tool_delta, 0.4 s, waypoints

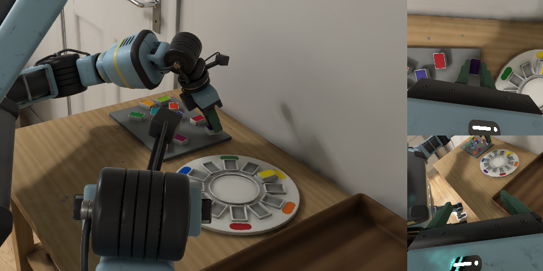R -47 386 490, -7 60 80, 100 2 7, 110. L 62 604 1102, 39 90 17, 41 0 -91, 23. Base. Camera 1474, 3 50 86, 100 -6 0

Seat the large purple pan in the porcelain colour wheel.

R500500500 L445624445504500492495 B500500500
